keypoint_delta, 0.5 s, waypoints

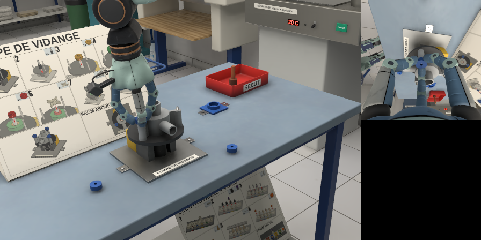R -108 389 809, 7 99 11, -28 -9 96, 17, tips 0 -15 145, 16 5 145, -15 11 147. Base. Camera 514, -2 44 90, 100 5 0

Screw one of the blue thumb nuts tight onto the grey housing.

R507499512471499497504504469t500517491i473495485m524480481 B500500500
